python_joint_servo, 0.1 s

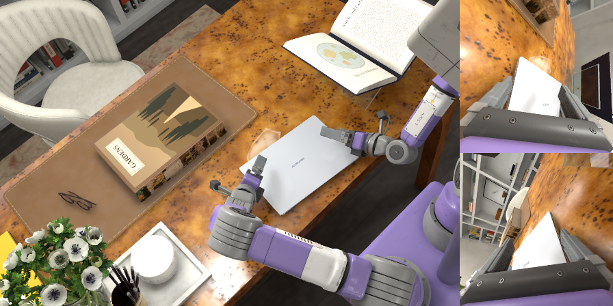R joints 51 67 24 131 146 69 2, 483 -176 57, 94 20 -27, -8 -65 -76, 94. L joints 23 57 10 102 94 28 77, 560 87 59, 51 -68 -53, -7 -65 76, 94. Torso joints 207. Camera -151 508 1458, 49 -25 -84, -66 -73 -17
right.servo_j([0.886, 1.173, 0.416, 2.285, 2.550, 1.211, 0.040])
right.gripper.move(0.094)
left.servo_j([0.397, 0.998, 0.178, 1.776, 1.634, 0.488, 1.347])
left.gripper.move(0.094)
torso.move(0.207)

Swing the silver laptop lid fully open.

right.servo_j([0.894, 1.185, 0.454, 2.213, 2.541, 1.160, 0.070])
left.servo_j([0.392, 1.012, 0.160, 1.722, 1.556, 0.505, 1.440])
torso.move(0.208)
